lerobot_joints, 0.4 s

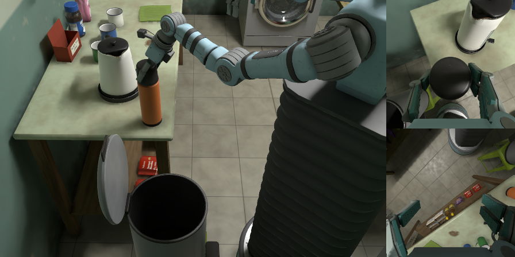R joints 70 0 45 0 -115 0, 553 -212 1126, 0 0 -100, 0 100 0, 120. L joints 52 -3 53 -12 -78 -161, 632 221 1034, 46 15 -88, 31 -95 0, 74. Torso joints 488. Camera -180 892 1779, 47 -53 -70, -74 -67 0
{"right_j1.pos": 69.6, "right_j2.pos": 0.0, "right_j3.pos": 45.5, "right_j4.pos": 0.0, "right_j5.pos": -115.2, "right_j6.pos": 0.0, "right_grip.pos": 100, "left_j1.pos": 52.4, "left_j2.pos": -3.1, "left_j3.pos": 52.9, "left_j4.pos": -11.6, "left_j5.pos": -78.1, "left_j6.pos": -160.6, "left_grip.pos": 61, "t1.pos": 488.2}

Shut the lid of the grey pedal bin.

{"right_j1.pos": 69.6, "right_j2.pos": 0.0, "right_j3.pos": 45.6, "right_j4.pos": 0.0, "right_j5.pos": -115.2, "right_j6.pos": 0.0, "right_grip.pos": 100, "left_j1.pos": 52.4, "left_j2.pos": -3.1, "left_j3.pos": 52.9, "left_j4.pos": -11.6, "left_j5.pos": -78.3, "left_j6.pos": -160.6, "left_grip.pos": 87, "t1.pos": 488.2}
